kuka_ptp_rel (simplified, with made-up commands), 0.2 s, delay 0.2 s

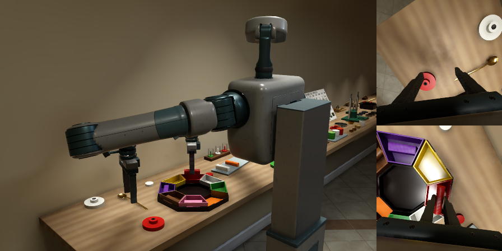R joints 61 29 -79 107 -115 93 29, 536 -103 72, -1 0 -100, 71 -70 -1, 22. L joints 77 66 -97 125 74 -78 -49, 457 345 122, -1 0 -100, 94 -35 -1, 95. Torso joints 859. Base. Camera -639 1086 764, 69 -68 -26, -71 -71 -1

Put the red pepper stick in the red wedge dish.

R: PTP_REL {A1 -0.23, A2 0.10, A3 -0.13, A4 -0.13, A5 -0.24, A6 -0.29, A7 -0.16}
R: GRIP(18.0)
